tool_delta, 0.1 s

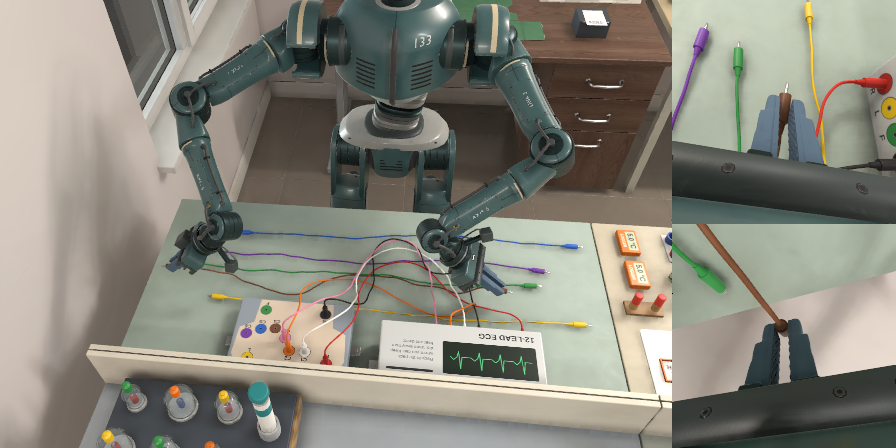R -427 1072 861, -72 69 8, -13 -3 -99, 10. L 323 1089 783, 74 64 -21, -28 0 -96, 10. Base. Camera 1145, -3 74 67, 100 4 0

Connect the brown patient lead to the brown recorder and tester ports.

R503517443502523515490 L494509467481501517490 B500500500
